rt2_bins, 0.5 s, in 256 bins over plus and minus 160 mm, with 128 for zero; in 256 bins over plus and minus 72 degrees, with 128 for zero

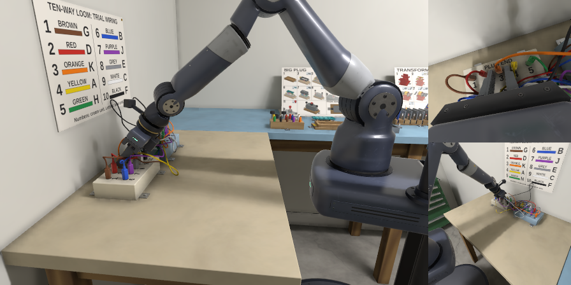R 671 212 67, 62 13 -78, 22 -98 1, 24. Base. Camera 193 771 349, 33 -89 -32, -94 -35 -1

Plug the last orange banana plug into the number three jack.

0 99 121 169 129 126 128 200 128 128 128
